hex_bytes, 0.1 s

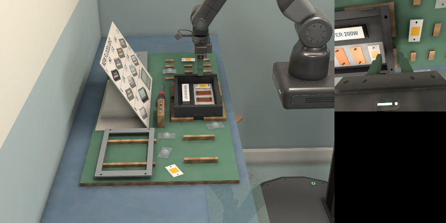R 106 844 1847, -1 100 0, 2 0 100, 40. Base. Camera 932, -1 49 87, 100 3 0

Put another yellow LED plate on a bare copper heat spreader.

83C9668148057FE818972800800800
